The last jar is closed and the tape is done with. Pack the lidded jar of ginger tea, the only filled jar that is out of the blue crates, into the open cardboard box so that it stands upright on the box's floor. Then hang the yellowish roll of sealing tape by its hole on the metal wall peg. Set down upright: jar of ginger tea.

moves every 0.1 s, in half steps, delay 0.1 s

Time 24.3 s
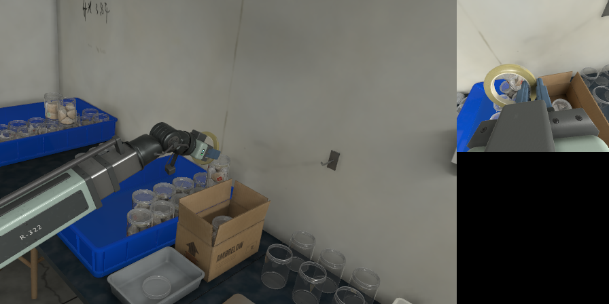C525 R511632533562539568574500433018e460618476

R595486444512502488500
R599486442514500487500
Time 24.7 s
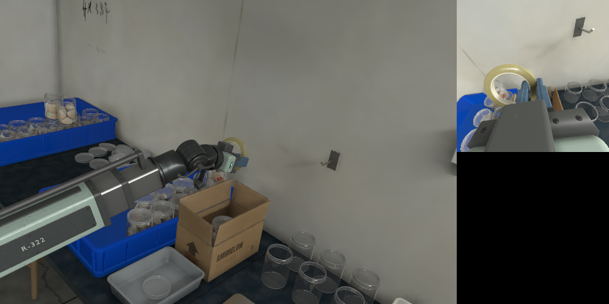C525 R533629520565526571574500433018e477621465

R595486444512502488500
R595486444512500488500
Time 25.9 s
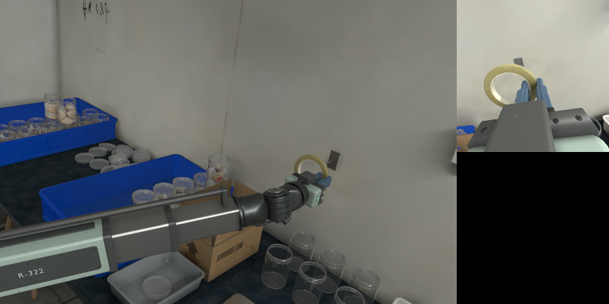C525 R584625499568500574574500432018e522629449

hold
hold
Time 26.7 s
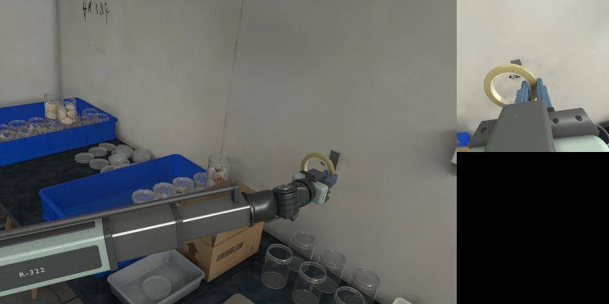C525 R592625508568500573573500432018e529629457

R539504542
R533508534
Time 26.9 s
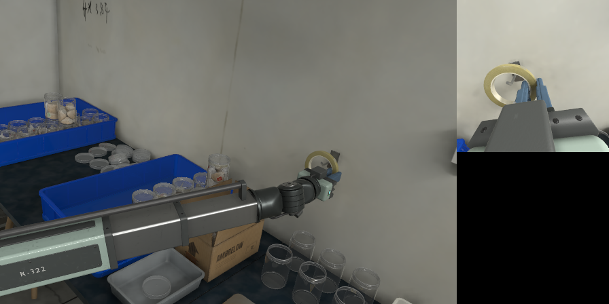C525 R595625512568500574574500432018e532629459

R522514525
R514518516
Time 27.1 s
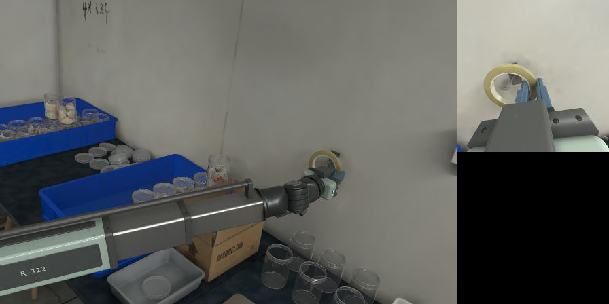C525 R599627515568500573573500432018e537631464

R507520510
R502522504
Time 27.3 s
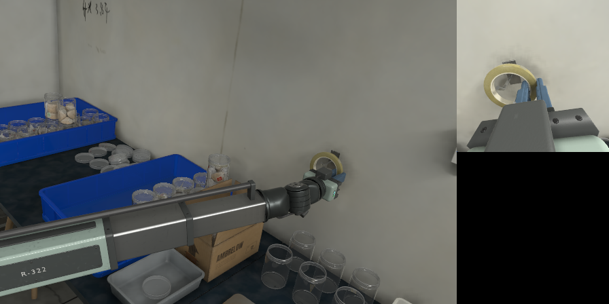C525 R599629516568500573573500432018e537631465

R501522502
hold
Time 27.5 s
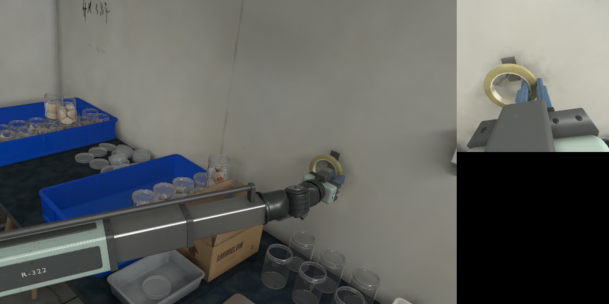C525 R600631517568500573573500432018e538634465

R500504500
hold
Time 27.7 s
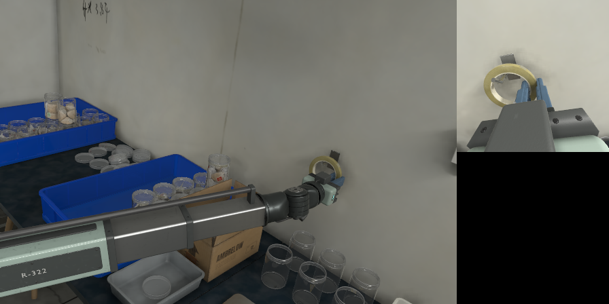C525 R600632517568500574574501432018e538635465

hold
R500500500500500500500
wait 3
R500500500500500500525
hold
hold
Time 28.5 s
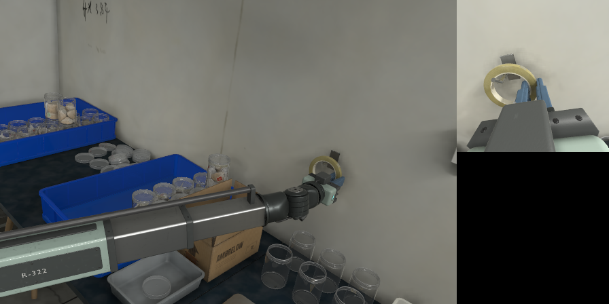C525 R600632517568500574574501432018e538635465

hold
hold
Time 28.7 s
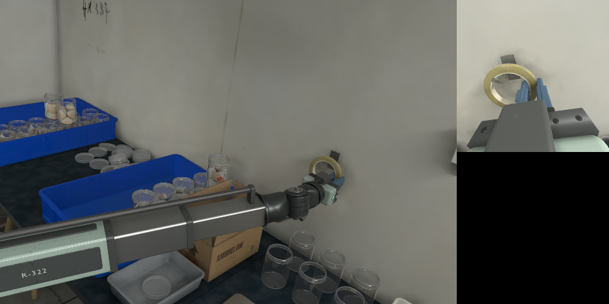C525 R600632517568500574574501432023e538635465

hold
hold
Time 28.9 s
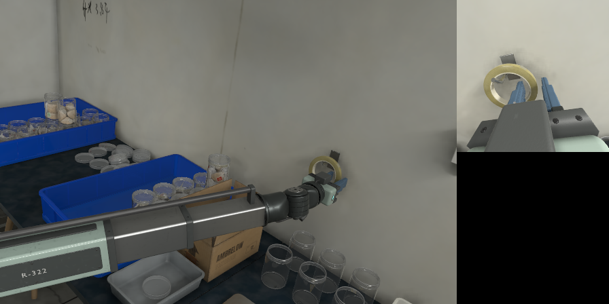C525 R600632517568500574574501432041e538635465

hold
R496500495
R486502482497500499500
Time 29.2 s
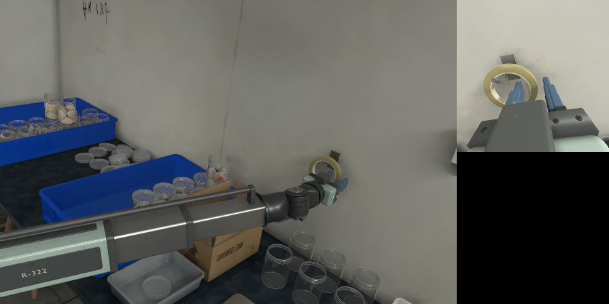C525 R599632517568500574574501432043e537635465

R473502468
R458502455
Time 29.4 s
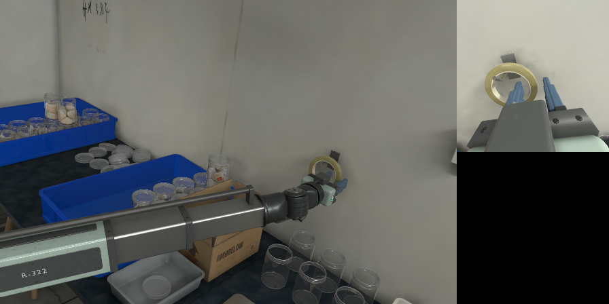C525 R598632515568500573573500432043e536635464

R450500448
R449500444
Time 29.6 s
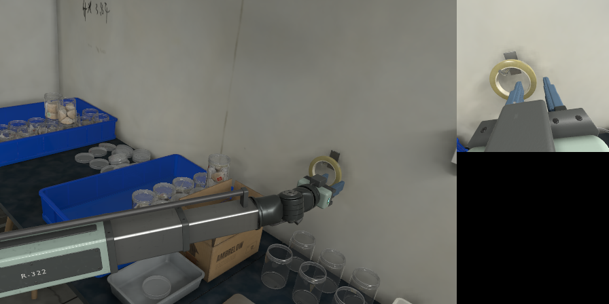C525 R594632511568500574574500432043e532635459

R455500448
R465500461
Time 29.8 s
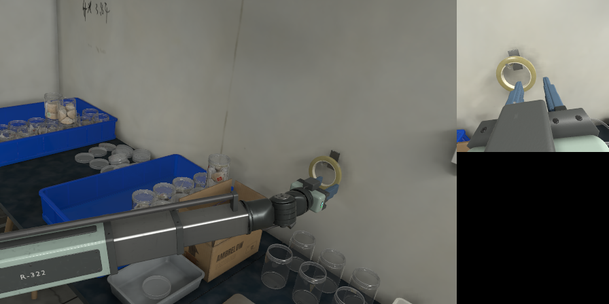C525 R588632504568500573573500432043e526635454

R478500475
R490500487
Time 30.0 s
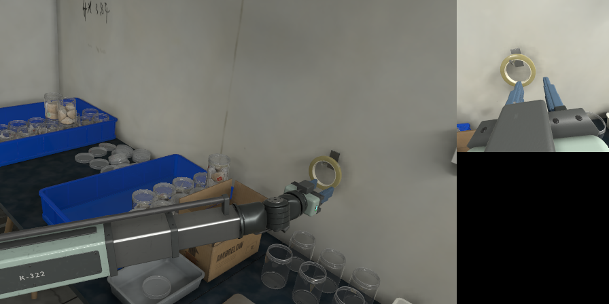C525 R583632499568500574574500432043e520635448

hold
hold
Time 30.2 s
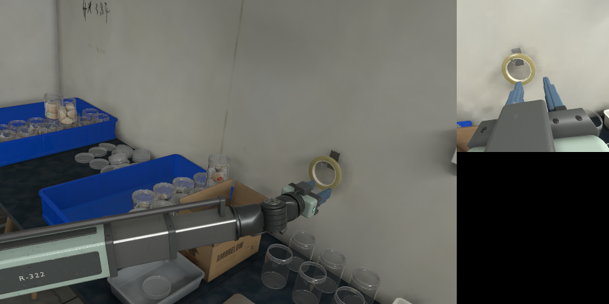C525 R583632498568500574574500432043e520635448

hold
hold
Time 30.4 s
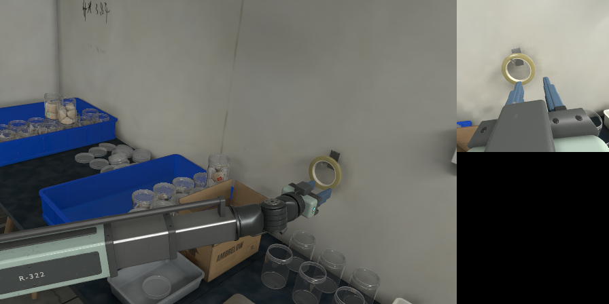C525 R583632498568500574574500432043e520635448

hold
hold
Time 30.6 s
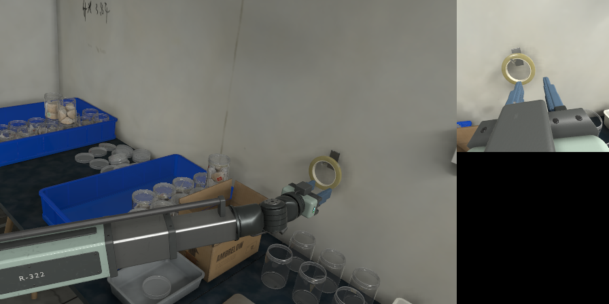C525 R583632498568500574574500432043e520635448

hold
hold
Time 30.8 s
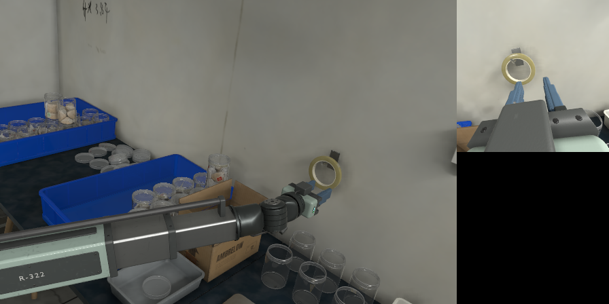C525 R583632498568500574574500432043e520635448

hold
hold
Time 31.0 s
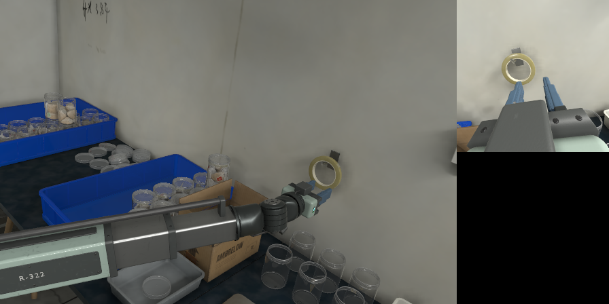C525 R583632498568500574574500432043e520635448

done
